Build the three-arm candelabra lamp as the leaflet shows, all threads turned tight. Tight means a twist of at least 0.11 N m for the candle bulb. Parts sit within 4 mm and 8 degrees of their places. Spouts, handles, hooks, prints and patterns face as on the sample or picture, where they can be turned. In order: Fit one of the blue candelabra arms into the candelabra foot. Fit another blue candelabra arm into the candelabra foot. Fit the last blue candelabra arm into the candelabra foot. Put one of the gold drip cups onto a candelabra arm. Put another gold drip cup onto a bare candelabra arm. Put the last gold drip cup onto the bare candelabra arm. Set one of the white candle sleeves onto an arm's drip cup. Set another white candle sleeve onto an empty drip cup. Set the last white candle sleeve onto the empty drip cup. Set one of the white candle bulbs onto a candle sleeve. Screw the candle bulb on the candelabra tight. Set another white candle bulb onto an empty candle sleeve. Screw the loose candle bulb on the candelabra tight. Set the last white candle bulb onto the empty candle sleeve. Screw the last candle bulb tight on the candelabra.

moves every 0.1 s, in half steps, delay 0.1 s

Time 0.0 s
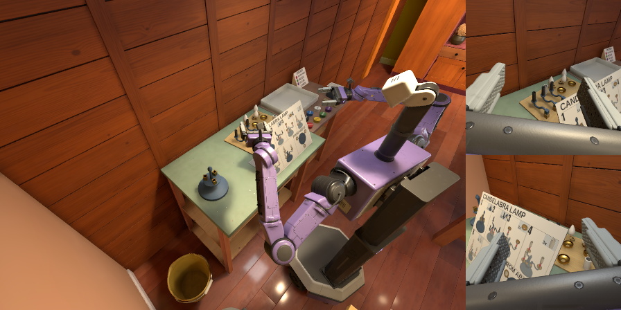C546 R619673519400507502500480598094e744659472 L516650433486507599598513513094e534704319

hold
R500496500 L500496500
R500486500e500486500 L500486500e500486500
R500472500e500472500 L500472500e500472500
R500456500e500458500 L500456500e500456500
R502444499e500448500 L502444499e497448503
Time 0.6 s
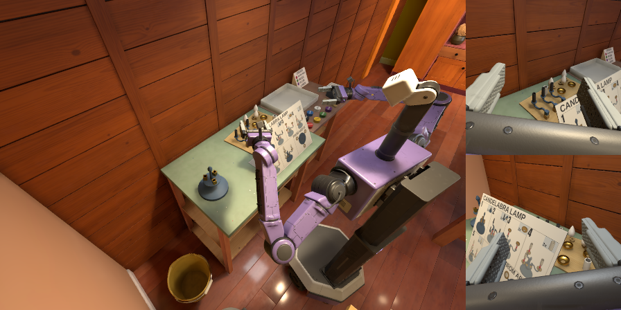C546 R619669519400507502500480598094e744655472 L516646433486507599598513513094e534699319

R502440499e500444497 L502438499e495442504
R500444500e500446500 L500444500e498446501
R500446500e500448500 L500446500e500446500
R500446500e500446500 L500446500e500446500
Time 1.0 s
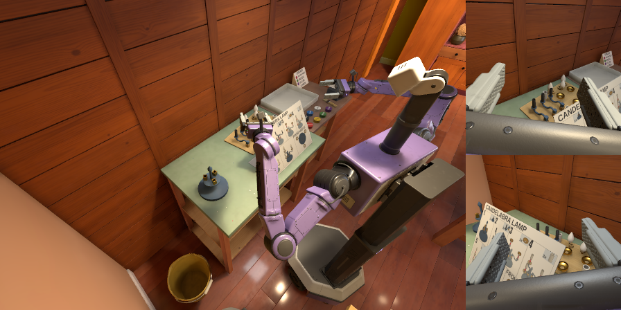C546 R619659519400507501500481598094e744645471 L516636433486507599598513513094e533689319

R500448500e500446500 L500448500e500448500
R500448500e500448500 L500448500e500448500
R500448500e500448500 L500448500e500448500
R500446500e500448500 L500448500e500448500
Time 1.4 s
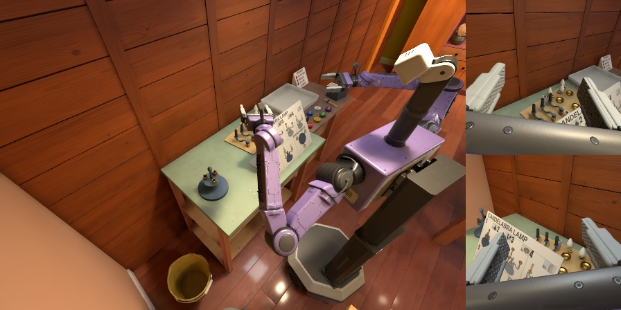C546 R619649519400507502500480598094e744635471 L516626433486507599598513513094e533679319

R500450500e500450500 L500450500e502450499
R500452500e500450500 L500452500e502452499
R500460500e501454502 L500460500e505456496
R500472500e501466502 L500472500e507468497
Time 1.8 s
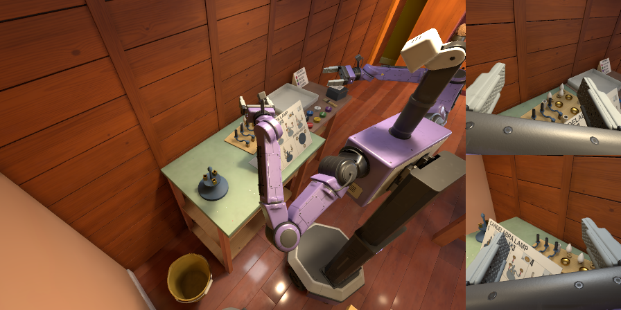C546 R619640519400507502500480598094e744626471 L516617433486507599598513513094e534670319

Re501482502
hold
hold
hold
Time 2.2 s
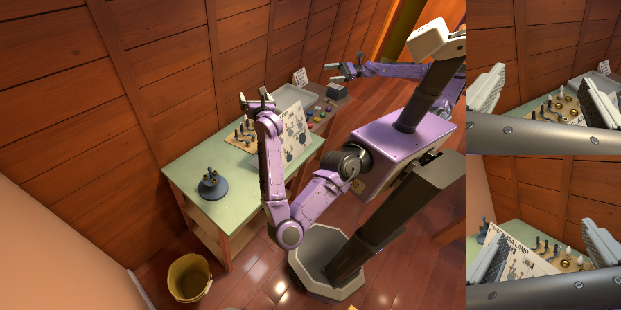C546 R619638519400507502500481598094e744624472 L516615433486507599598513513094e534668319

hold
hold
B500500502
B500500507
B500500515
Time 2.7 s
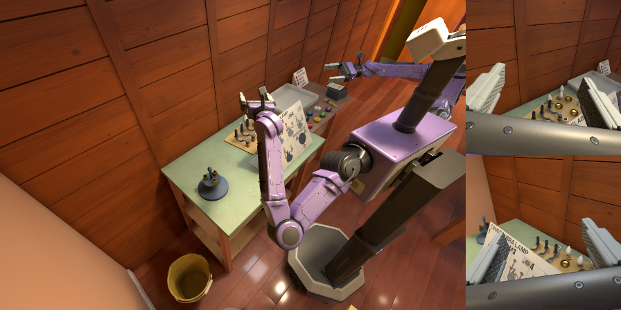C546 R619637519400507501499480598094e743624472 L516615432485507599598513514094e535668318

B501500522
L498500497 B501500529
R497500500 B501500535
B501500542
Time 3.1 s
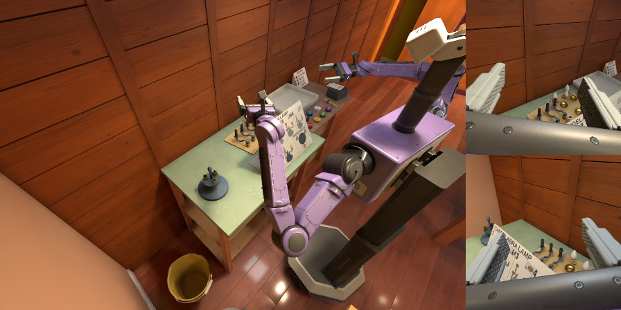C546 R609637517400507494493480598094e735624480 L512615423479507597597513520094e540668309

R499498498 B501500547
R499498498 B501500553
L501500497 B501500558
B501500563
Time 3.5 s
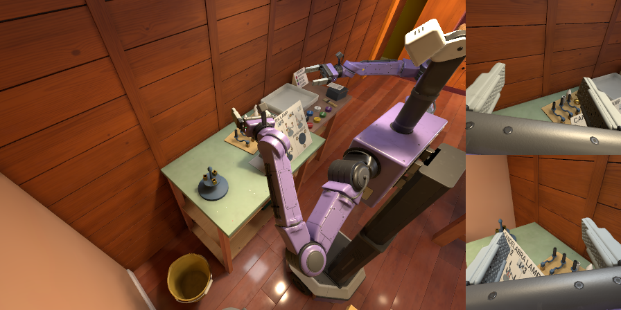C546 R589637510402507480479480596094e718624493 L507615403465507593593513534094e552669294

R499500498 B501500567
R499500498 B502500572
B502500575
L499500498 B502500578
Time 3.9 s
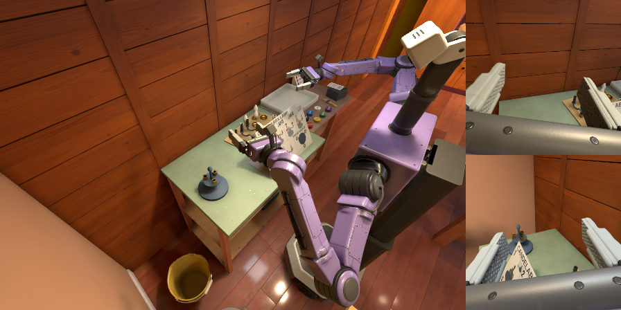C546 R562637495409507460459480589094e691624505 L505615374446507584584513553094e571669276

B502500581
R500498498 B502500584
B502500585
B502500585
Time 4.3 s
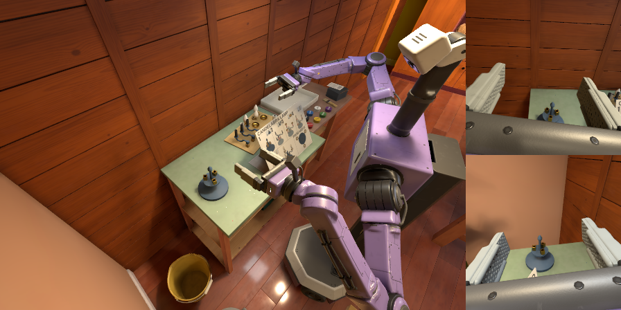C546 R536637471421507439439480577094e658624513 L509615340428507569569513571094e598669261

B502500586
B502500586
B502500585
B502500583
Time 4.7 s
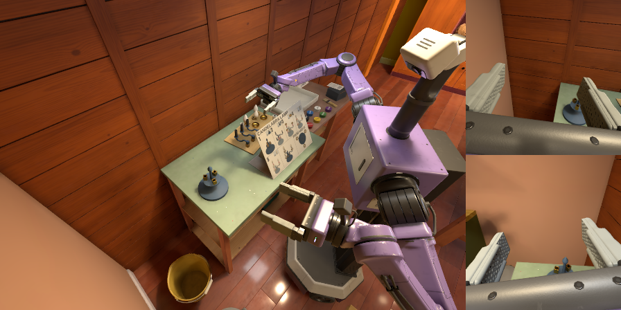C546 R515637441439507421422480559094e623624512 L523615307413507548549513586094e629669253

B501500582
B501500580
B502500576
B502500572
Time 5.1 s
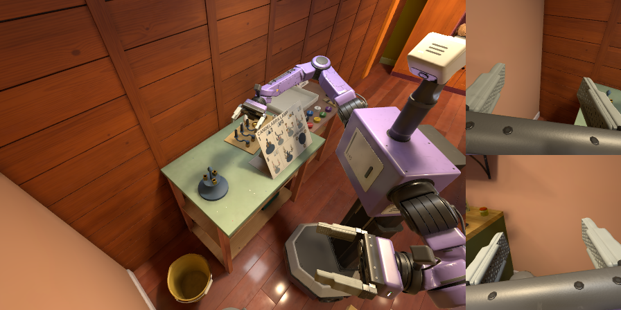C546 R504637407460507409410480538094e592624503 L543615279404507526526513596094e659669252

B502500569
B502500565
R500500503 L500498500 B502500559
B501500553
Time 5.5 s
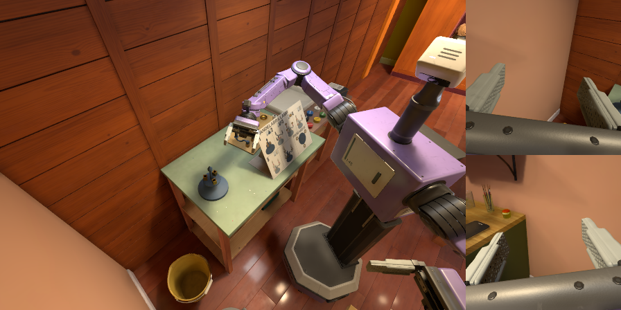C546 R500637378479507402404480519094e568624490 L565615261400507506507513599094e683669257

L499498502 B501500548
B501500543
B501500536
R500500503 B500500529
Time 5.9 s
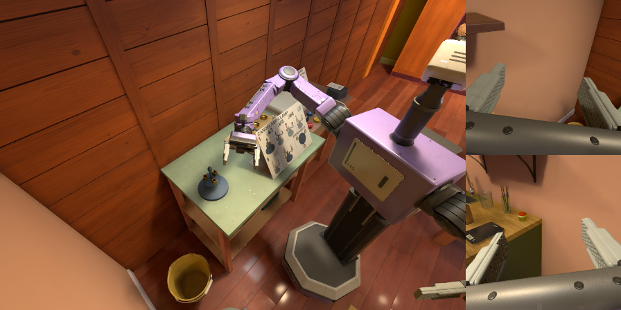C546 R502637357494507400402480505094e554624479 L583614250401507491492513599094e698669263

L498500501 B500500523
B501500516
L497500503 B501500509
R498500501
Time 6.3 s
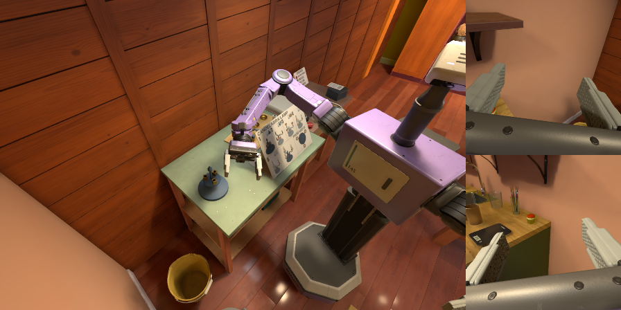C546 R503637349499507400402480499094e549624474 L589614247401507485486513598094e703668266

hold
L501500502
hold
hold
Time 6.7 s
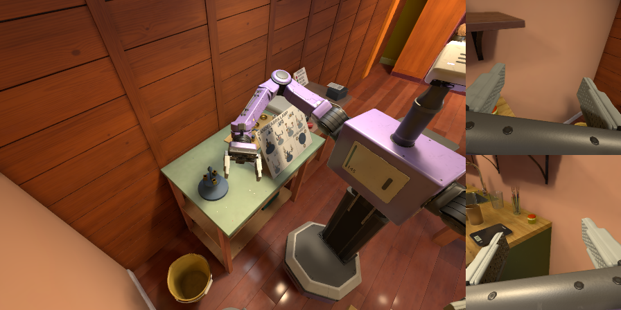C546 R503637350499507400402480499094e549624474 L589615247401507485486513598094e703668266

hold
hold
B504500494
B512500482
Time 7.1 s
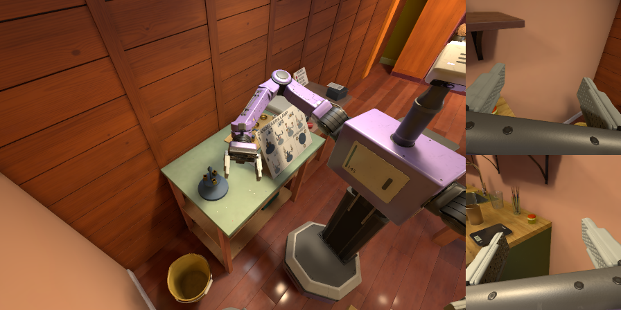C546 R503637350499507400402480500094e549624474 L588614247401507486487513598094e702668265

B522499467
R490504500 L489502499 B532499453
L484504500 B540498443
L487502501 B545497435
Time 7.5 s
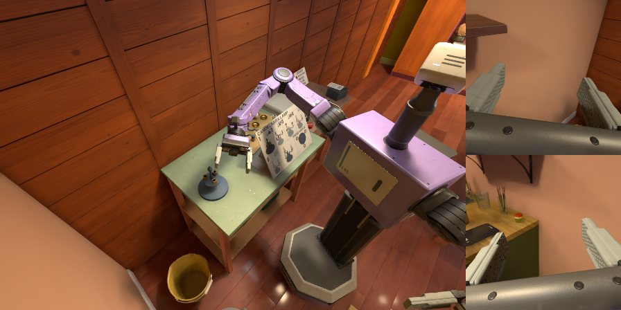C546 R489637363486507401403480513094e551624481 L560614250400507499500513599094e676668253

B548497429
R502500504 B549497428
B548497429
B545497433
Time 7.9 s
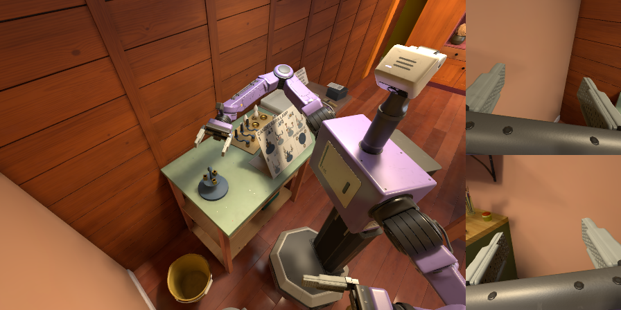C546 R469637389465507407408480533094e556624490 L515615263402507520521513597094e629668241

B540498441
B533498452
B524499465
R507496499 B514499480
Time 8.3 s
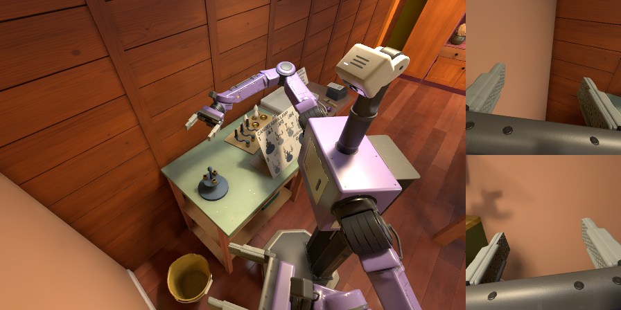C546 R458638410451507413414481547094e560624496 L483615279407507535536513592094e595668239

R508496497 L510498496
R507496494 L511498494
hold
hold
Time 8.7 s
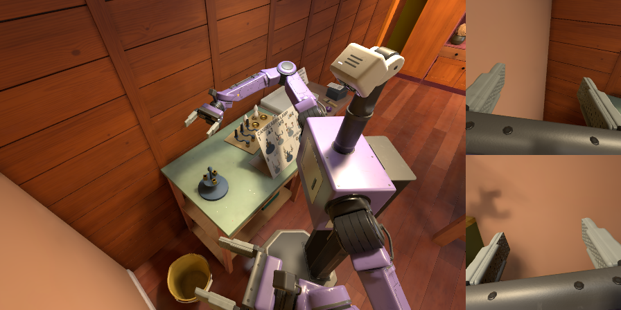C546 R459637410451507413414480547094e560624496 L484614278407507535536513592094e593668239

hold
B500500500
E489500
E465500
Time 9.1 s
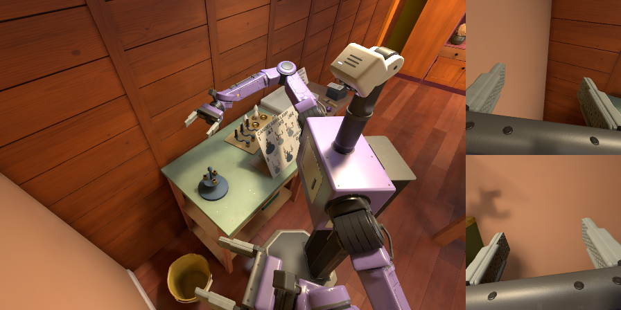C546 R458638410450507413414481548094e560624496 L483615279407507536536513592094e593668239

E433500
E401500
E374500
E355500
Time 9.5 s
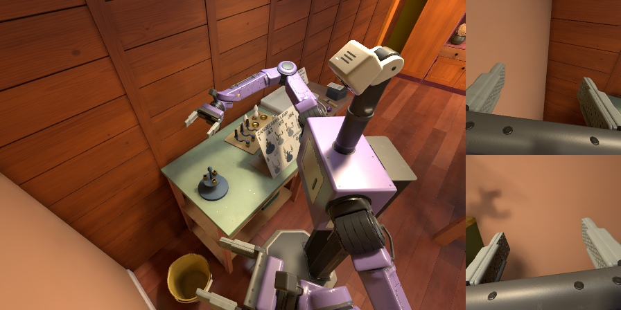C546 R459637410450507413414480548094e560624496 L484615279407507536536513592094e593668239

E347500
E350500
E364500
E387499
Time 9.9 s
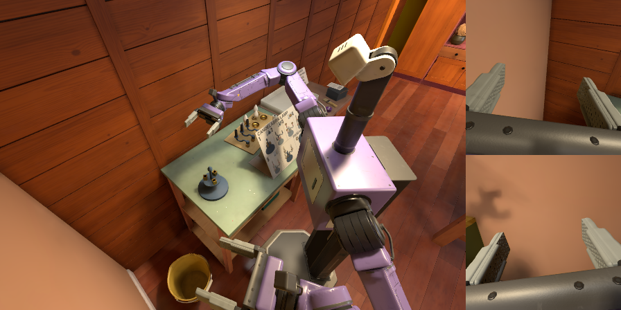C546 R459637410450507413414480548094e560624496 L484615279407507536536513592094e593668239

E419499
hold
hold
hold
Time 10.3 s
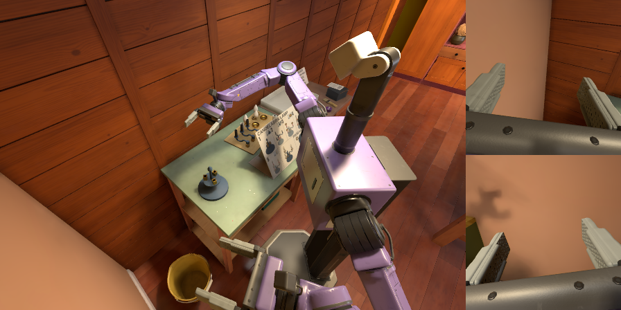C546 R459637410450507413414480548094e560624496 L484615279407507536536513592094e593668239

hold
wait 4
R495500503498504499500
R484502510496510499500
R471504523490518497500
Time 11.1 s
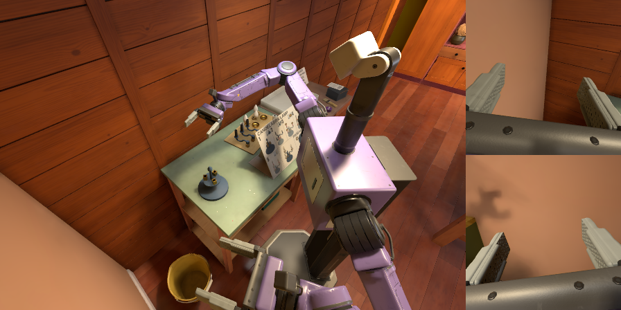C546 R458637411449507414415481549094e560624496 L484615279407507536536513592094e593668239

R457510538487528494500
R444520558484538488500
R438534578482548484500
R435556601485556478500
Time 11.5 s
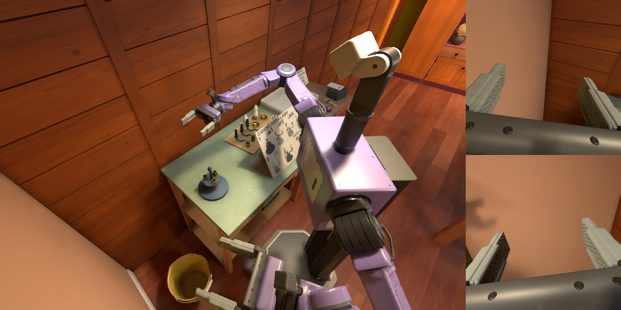C546 R450640418435503424425490565094e560629498 L484615279407507536536513592094e593668239

R441582626486564469500
R454608648492568458500
R478636663495570448500e541552512 Le500502500
R510658671498570438500e548548510
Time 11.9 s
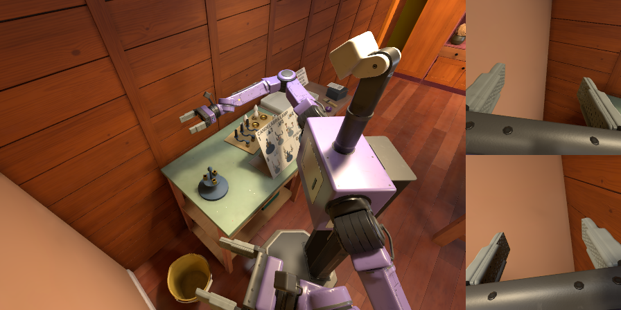C546 R440655441412514454455508589094e565639500 L484615279407507536536513592094e593668239

R549678674502566427500e557544509
R590686676502560417500e565536508
R633688680498558412500e576524504 Le502498501
R673676678495554409500e583510502
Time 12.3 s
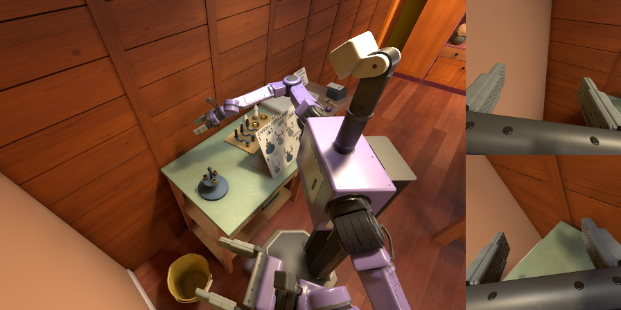C546 R449687472417554490500518598094e577646502 L484615279407507536536513592094e593668239

R706654668494552408500e588494498
R723620646490546410500e585480493 Le500500500
R718582612488540419500e571470490 Le498500499
R702548581486534428500e561464487
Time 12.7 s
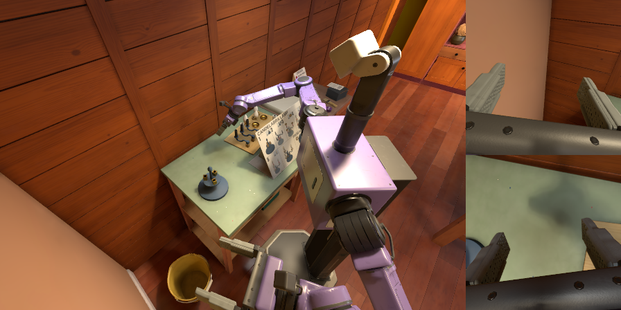C546 R485713501456590506538512592094e592644500 L484615279407507536536513592094e593668239

R677522556486528438500e551462487
R650502540487522449500e541460487
R618492525488516460500e526466490
R584488516490512471500e516474492
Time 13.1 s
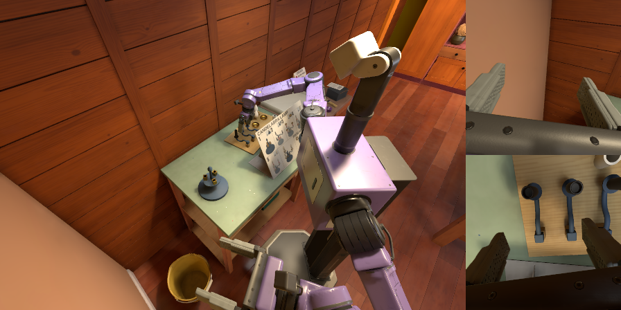C546 R516717511492600502555503583094e601637498 L484615279407507536536513592094e592669239

R552490508494508482500
R525496504497504490500
hold
R500500500
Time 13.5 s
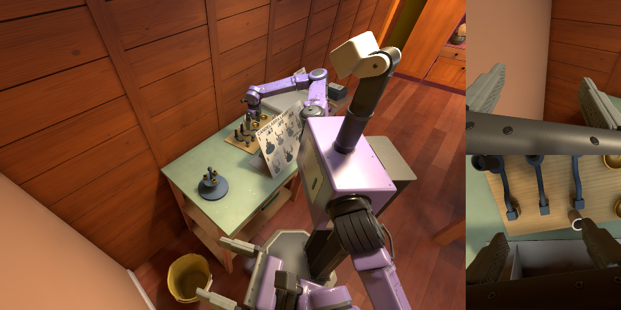C546 R525715512502600498559500581094e602635497 L484615279407507536536513592094e593668239

hold
hold
R502510501500500500460
R502524501500500500460
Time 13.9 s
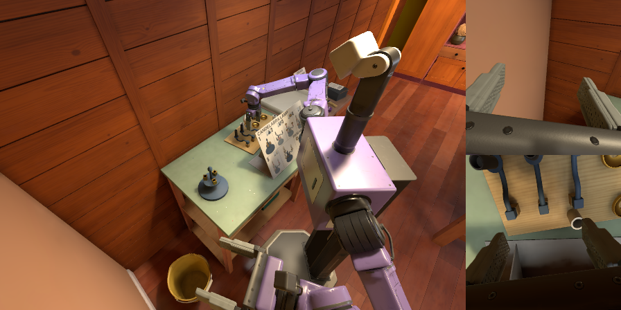C546 R525716512503600498559500581089e602635497 L484615279407507536536513592094e593668239

R500546500500500500460
R500566500500500500478
R502580501
R502584501
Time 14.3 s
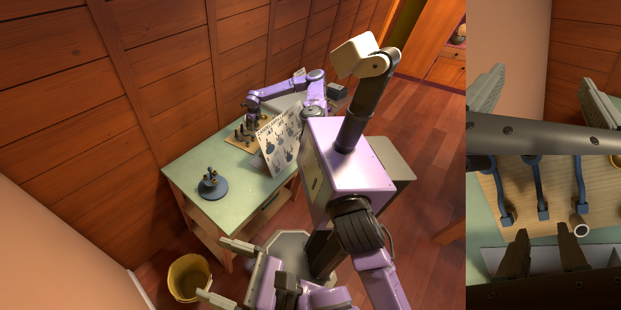C546 R525726512503600498559500581036e599637499 L484615279407507536536513592094e593668239

R502580501
R500570500
R500550500
R500532500
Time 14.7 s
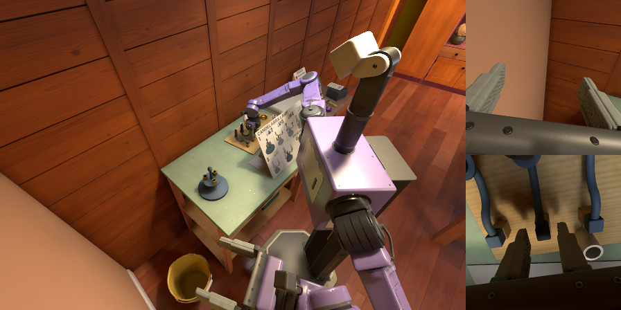C546 R525739513503600498559500581036e594640500 L484615279407507536536513592094e593668239

hold
hold
R500500500
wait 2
R500500500500502500464
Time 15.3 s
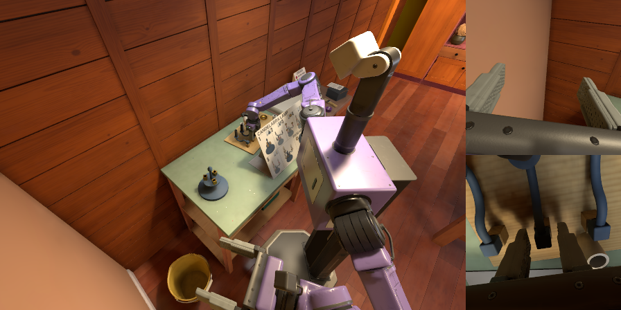C546 R525741513503600498559500581036e593641500 L484615279407507536536513592094e593668239

hold
hold
hold
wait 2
R501496498500500503500
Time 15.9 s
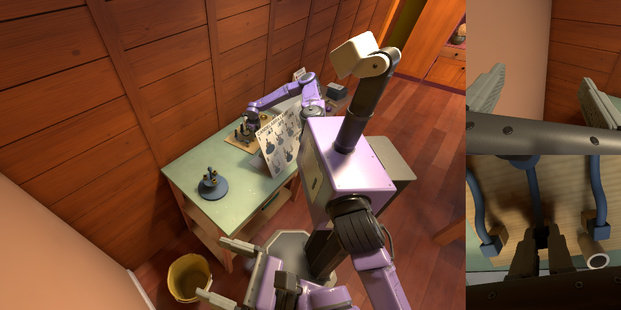C546 R525741513503600498560500580017e593641500 L484615279407507536536513592094e593668239

R501490498502500504500
R501478498503500505500
R501466498e514484496
R500462500e517484495
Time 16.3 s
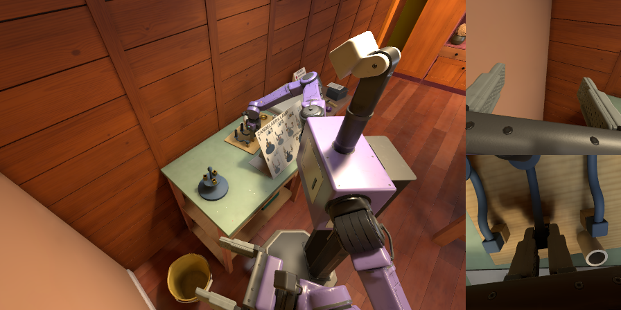C546 R525738512500600500560500580017e596639500 L484615279407507535536513592094e593668239

R500466500
R500478500
R500488500
hold
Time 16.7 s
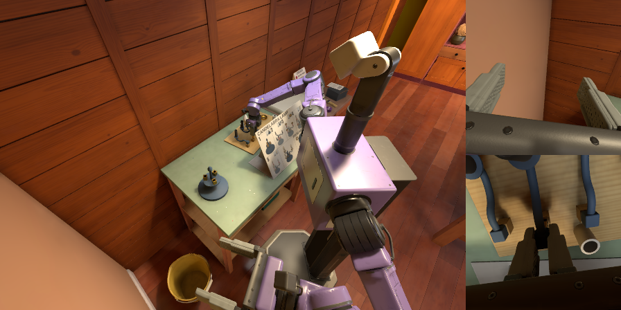C546 R525733512500600500560500580017e598638499 L484615279407507536536513592094e593668239

hold
hold
R500492500
R497482498500498500500
R492462488500494500500
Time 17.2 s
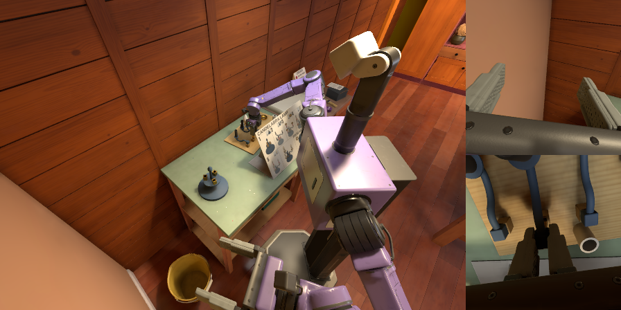C546 R525732512500600500560500580017e598638499 L484615279407507536536513592094e593668239

R481444475500492500500
R466432455500488500500
R452428439500486500500
R438436420500482500500
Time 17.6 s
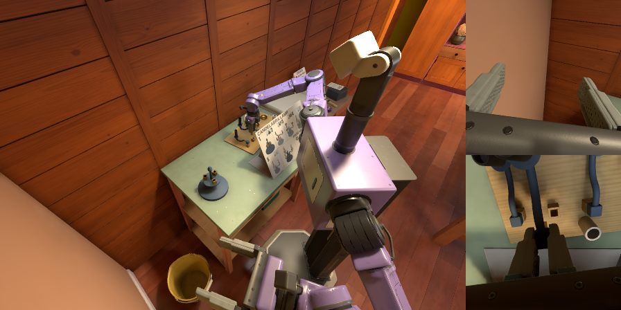C546 R520721506500600500554500584017e599637499 L484615279407507535536513592094e593668239

R428446410500482500500
R423458404500482500500
R423464401500482500500
R421468399500482500500
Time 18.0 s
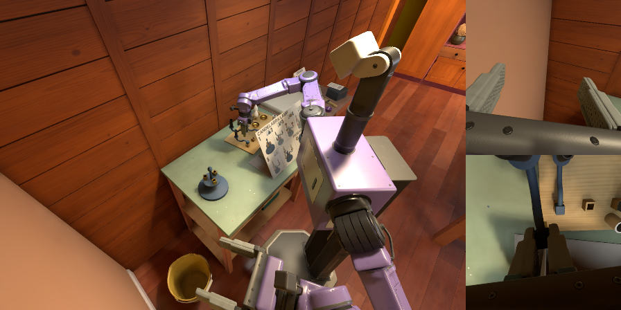C546 R507712489500600500544500590017e588640501 L484615279407507535536513592094e593668239

R423468398500482500500
R421470397499482502500
R423470398499482502500
R421470399499482502500
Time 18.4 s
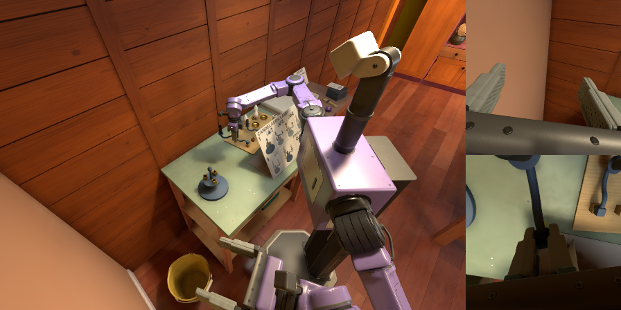C546 R493707470500600500534500594017e570644501 L484615279407507535536513592094e593668239

R421470399500480500500e390524474
R420470398500480500500e389526466
R421472397500482500500
R421472397499482502500
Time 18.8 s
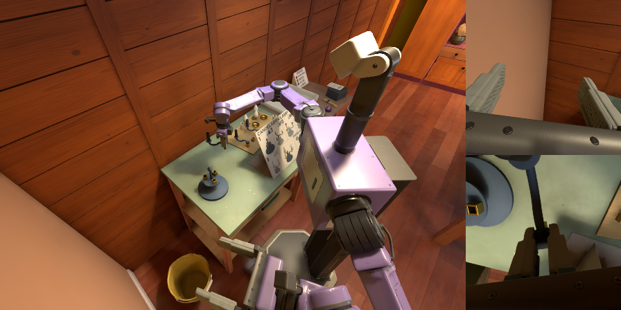C546 R478701452501600500522500598017e550649495 L484615279407507535536513592094e593668239

R423474398500482503500
R421482399500482503500
R423494401500482503500
R428518407499482502500
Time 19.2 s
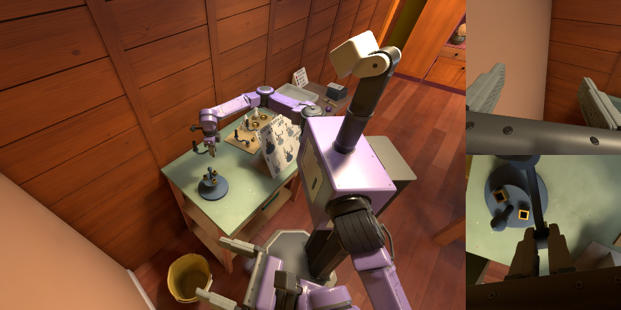C546 R464698433500600500511500599017e531649483 L484615279407507535536513592094e593668239

R438542420499482502500
R454562443499484502500
R469566462499486502500
R484556482500490500500
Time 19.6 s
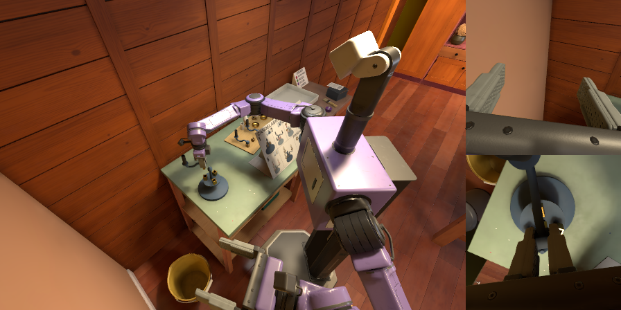C546 R455707421500600500500500600017e521652472 L484615278407507535536513592094e593668239

R495538493
R500520500500498503500
hold
hold
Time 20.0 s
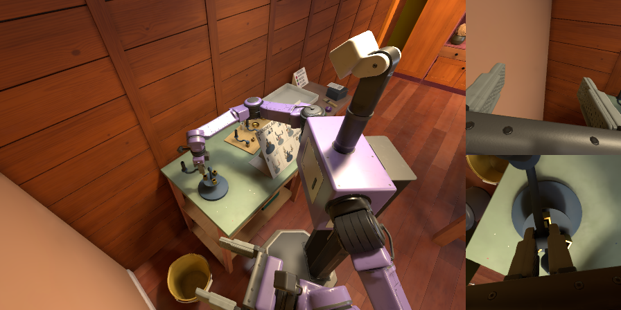C546 R454712420499600500498500600017e521655471 L484615279407507536536513592094e593668239

R499500502500500500500
hold
hold
R503502502
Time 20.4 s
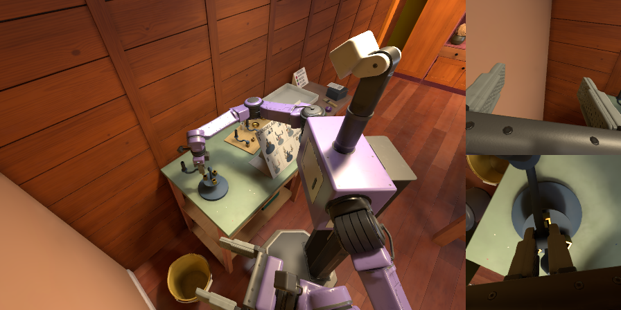C546 R454712420500600500498500600017e521655471 L484615279407507536536513592094e593668239

R506506502
R509512502
R509516502
R506522502501500498500
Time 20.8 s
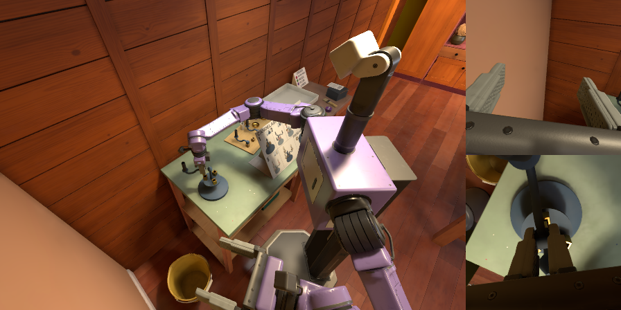C546 R455714420500600500498500600017e521655471 L484615279407507536536513592094e593668239

R502524501
R500526500e501518496
R500524500
R499520502
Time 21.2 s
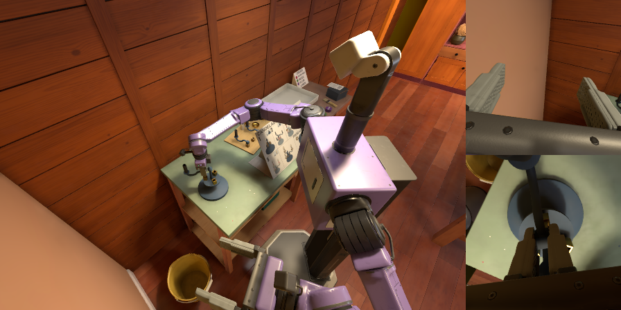C546 R455718420500600501498499600017e521658471 L484615278407507536536513592094e593668239

R499520502
R499520502
hold
hold
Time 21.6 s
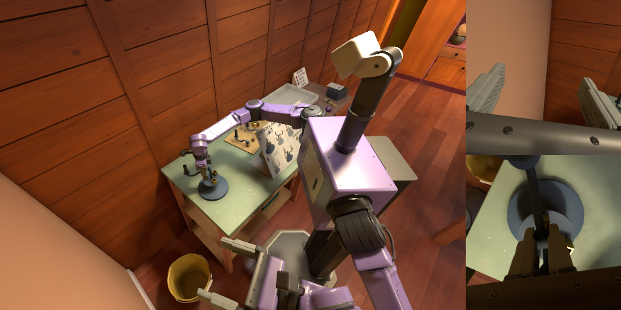C546 R455719420500600501498499600017e522658471 L484615278407507536536513592094e593668239

hold
R499520502
R499528502
R499538502
R499542502
